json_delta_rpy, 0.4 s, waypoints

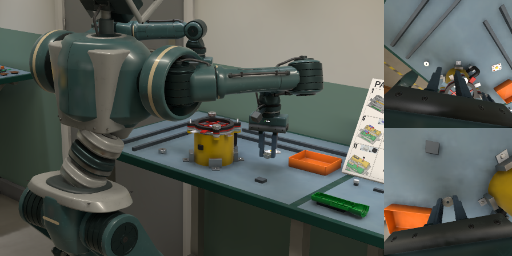R 470 -218 49, 0 0 -100, -35 94 0, 24. L 476 73 184, 0 1 -100, 53 -85 -1, 31. Base. Camera -1089 -1207 659, 74 61 -28, 64 -77 1

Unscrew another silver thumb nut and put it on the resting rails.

{"right": {"position": {"x": 0.0, "y": -0.1, "z": -31.7}, "rotation": {"roll": 0.1, "pitch": -0.2, "yaw": 0.0}, "grip": 0.13}, "left": {"position": {"x": 0.1, "y": -35.9, "z": -4.6}, "rotation": {"roll": 0.1, "pitch": 0.1, "yaw": -40.1}}, "base": {"forward": 0.1, "left": -0.1, "turn_left": 0.0}}
